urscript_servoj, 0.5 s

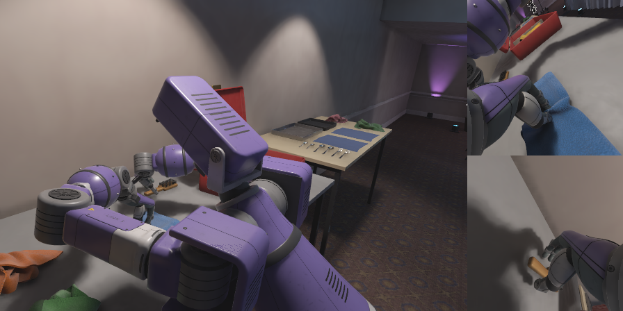R joints 125 45 -97 78 38 -85 52, 662 -395 26, -16 -54 -83, 92 -39 8, 50, tips 15 14 124, 21 79 126, 4 79 125, -12 80 122. L joints 131 8 -100 81 113 -50 -31, 500 -149 20, 1 3 -100, 10 99 3, 5, tips 14 -33 124, 21 -53 126, 8 -53 125, -13 -48 122. Torso joints 252. Base. Camera -120 612 604, 37 -87 -31, -90 -42 9
servoj([2.1776, 0.7857, -1.6854, 1.3642, 0.6621, -1.4895, 0.9092]) # right
rq_move(122) # right
set_thumb([0.015, 0.014, 0.124]) # right
set_index([0.021, 0.079, 0.126]) # right
set_middle([0.004, 0.079, 0.125]) # right
set_ring([-0.012, 0.080, 0.122]) # right
servoj([2.2819, 0.1471, -1.7381, 1.4157, 1.9670, -0.8750, -0.5443]) # left
rq_move(243) # left
set_thumb([0.014, -0.033, 0.124]) # left
set_index([0.021, -0.053, 0.126]) # left
set_middle([0.008, -0.053, 0.125]) # left
set_ring([-0.013, -0.048, 0.122]) # left
set_torso([0.252])
set_base([0.000, 0.000, 0.0000])

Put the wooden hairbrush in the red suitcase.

servoj([2.1875, 0.9358, -1.5940, 1.4073, 0.8553, -1.3040, 0.8973]) # right
set_thumb([0.015, 0.014, 0.125]) # right
set_ring([-0.012, 0.079, 0.122]) # right
servoj([2.2763, 0.1458, -1.7430, 1.4117, 1.9639, -0.8751, -0.5481]) # left
rq_move(255) # left
set_thumb([0.021, -0.080, 0.098]) # left
set_index([0.019, -0.026, 0.111]) # left
set_middle([0.005, -0.038, 0.117]) # left
set_ring([-0.012, -0.047, 0.122]) # left
